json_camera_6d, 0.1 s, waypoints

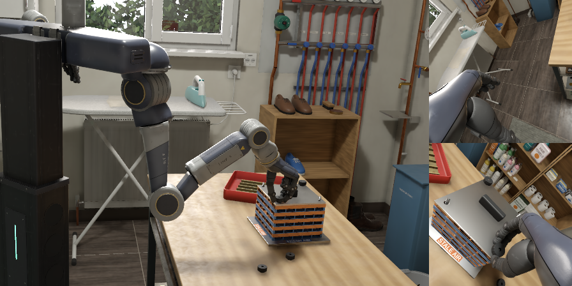R 188 159 1663, -6 96 28, 87 -8 48, 18, tips 15 30 124, 24 62 125, 6 64 125, -10 42 56, -22 42 51. L -524 -215 1995, -6 96 28, -54 20 -82, 96, tips 15 12 123, 21 -106 124, 4 -106 125, -13 -107 122, -28 -104 102. Base. Camera 746, 6 -96 -28
{"right": {"position": [0.188, 0.159, 1.663], "rotation": [-0.480, -0.275, 0.833, 0.875, -0.083, 0.477], "gripper": 0.018, "thumb": [0.015, 0.030, 0.124], "index": [0.024, 0.062, 0.125], "middle": [0.006, 0.064, 0.125], "ring": [-0.010, 0.042, 0.056], "little": [-0.022, 0.042, 0.051]}, "left": {"position": [-0.524, -0.215, 1.995], "rotation": [0.842, 0.199, -0.501, -0.536, 0.200, -0.820], "gripper": 0.096, "thumb": [0.015, 0.012, 0.123], "index": [0.021, -0.106, 0.124], "middle": [0.004, -0.106, 0.125], "ring": [-0.013, -0.107, 0.122], "little": [-0.028, -0.104, 0.102]}, "base": [0.000, 0.000, 0.000]}

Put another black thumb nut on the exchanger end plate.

{"right": {"position": [0.188, 0.160, 1.664], "rotation": [0.078, -0.275, 0.958, 0.995, 0.083, -0.057], "gripper": 0.003, "thumb": [0.016, 0.041, 0.121], "index": [0.023, 0.056, 0.123], "middle": [0.006, 0.059, 0.123], "ring": [-0.010, 0.042, 0.056], "little": [-0.021, 0.041, 0.052]}, "left": {"position": [-0.523, -0.215, 1.995], "rotation": [0.842, 0.199, -0.502, -0.536, 0.201, -0.820], "gripper": 0.096, "thumb": [0.015, 0.012, 0.123], "index": [0.021, -0.106, 0.124], "middle": [0.004, -0.106, 0.125], "ring": [-0.013, -0.107, 0.122], "little": [-0.028, -0.104, 0.102]}, "base": [0.000, 0.000, -0.001]}
